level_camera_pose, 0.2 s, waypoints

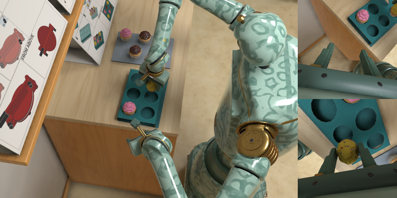R 43 1220 821, -4 99 11, -86 -9 51, 48. L -11 1168 560, -28 79 55, 89 0 46, 60. Base. Camera 1326, 2 85 53, 100 -2 0
R511805455496599511414491551048 L497792390472579555589500546060 B500500500

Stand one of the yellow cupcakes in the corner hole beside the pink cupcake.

R510805450489599501420490559047
